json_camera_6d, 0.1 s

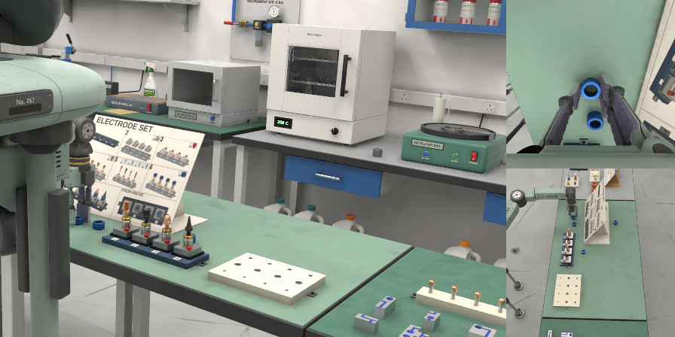R -487 133 1815, -6 97 21, 52 -15 84, 30. Base. Camera 584, 7 -97 -22
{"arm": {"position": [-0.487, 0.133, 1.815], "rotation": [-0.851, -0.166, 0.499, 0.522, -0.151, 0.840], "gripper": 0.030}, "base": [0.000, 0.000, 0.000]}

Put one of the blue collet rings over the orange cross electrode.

{"arm": {"position": [-0.486, 0.121, 1.812], "rotation": [-0.851, -0.165, 0.499, 0.522, -0.151, 0.839], "gripper": 0.021}, "base": [0.000, 0.000, 0.000]}
